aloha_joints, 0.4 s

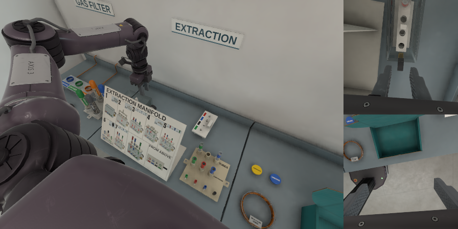R joints 8 143 -11 102 -77 51 99, 351 -485 478, 0 0 -100, 0 -100 0, 110. L joints 104 67 -118 78 -77 8 20, 487 483 203, 0 0 -100, 99 15 0, 30. Torso joints 882. Base. Head 36 52. Camera 115 45 726, 50 36 -79, 59 -81 0
[1.824, 1.167, -2.055, 1.360, -1.343, 0.145, 0.341, 0.27, 0.148, 2.489, -0.193, 1.786, -1.349, 0.887, 1.724, 1.00, 0.882, 0.000, 0.000, 0.000, 0.628, 0.907]

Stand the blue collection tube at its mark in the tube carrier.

[1.796, 1.037, -2.007, 1.564, -1.323, 0.118, 0.662, 0.27, 0.150, 2.491, -0.195, 1.786, -1.350, 0.888, 1.722, 1.00, 0.882, 0.000, 0.000, 0.000, 0.626, 0.906]
